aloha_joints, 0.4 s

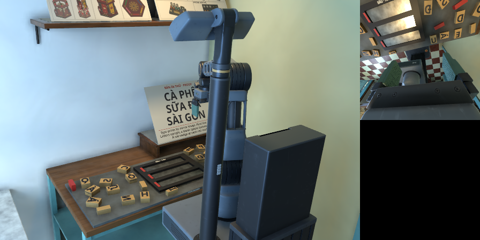R joints 22 0 104 0 76 -22, 405 -139 313, 0 0 -100, 0 -100 0, 94. Torso joints 489. Base. Camera -712 695 790, 79 -50 -35, -52 -85 4
[0.382, 0.001, 1.811, 0.000, 1.330, -0.380, 1.00, 0.489, 0.000, 0.000, 0.000]

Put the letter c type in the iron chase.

[0.240, 0.048, 1.857, -0.001, 1.237, -0.105, 0.64, 0.489, 0.000, 0.000, 0.001]
